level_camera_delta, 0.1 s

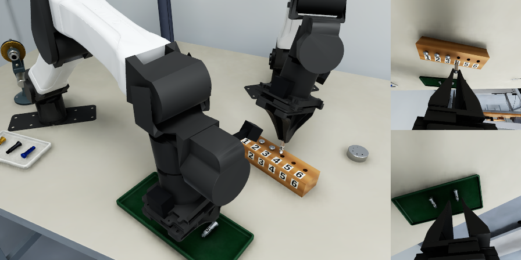R 24 423 341, 10 100 1, 73 -6 -68, 24. L 171 391 491, -26 94 -23, 66 0 -75, 10. Camera 477, 0 61 79, 100 -1 0

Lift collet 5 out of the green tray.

R498510495495500504499 L500504499500500500490
